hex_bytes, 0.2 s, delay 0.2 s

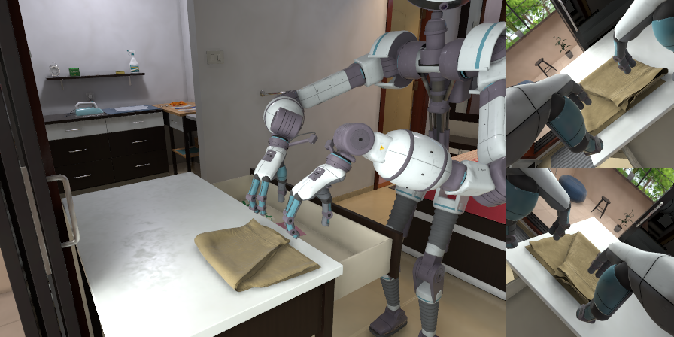R 43 426 991, 2 100 3, -67 4 -75, 80, tips 21 8 153, 30 108 155, 5 108 155. L 137 429 846, 2 100 2, 92 -3 40, 79, tips 21 -8 153, 30 -108 155, 6 -108 155. Base. Camera 1394, -1 30 95, 100 3 0

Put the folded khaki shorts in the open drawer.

80080080080080080053C8008008008008008008008008008008008008008008005478008008008008008008008008007F782A7FE
